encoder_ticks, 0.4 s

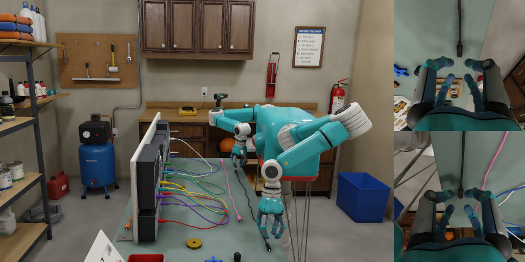R joints 84 23 -79 131 86 -99 162, 228 -79 63, 4 -20 -98, 78 -60 16, 31, tips 0 -22 123, 22 0 123, 0 22 123, -23 0 123. L joints 64 135 -100 131 83 -55 64, 168 593 66, -1 20 -98, -63 -76 -15, 31, tips 0 22 123, 23 0 123, 0 -22 123, -23 0 123. Torso joints 444. Base. Camera 363 1468 626, 6 -97 -24, -100 -7 2
3003,2314,1148,3543,3027,920,3897,31,0,-22,123,22,0,123,0,22,123,-23,0,123,2773,3584,915,3542,2990,1420,2779,31,0,22,123,23,0,123,0,-22,123,-23,0,123,444,0,0,2048

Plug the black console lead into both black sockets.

3003,2297,1144,3557,3028,917,3933,31,0,-22,123,22,0,123,0,22,123,-23,0,123,2771,3583,912,3540,2988,1424,2778,31,0,22,123,23,0,123,0,-23,123,-23,0,123,444,0,0,2048
